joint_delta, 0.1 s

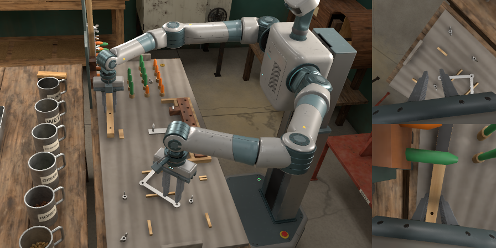R joints 85 12 -91 43 -92 85 -56, 804 -149 49, 0 0 -100, -100 5 0, 29. L joints 104 59 -102 82 -83 91 -110, 643 492 180, 0 0 -100, 74 -67 0, 34. Torso joints 743. Base. Camera 861 1321 1204, -21 -74 -64, -97 21 8

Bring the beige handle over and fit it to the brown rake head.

R505499501499502505500490 B500500500
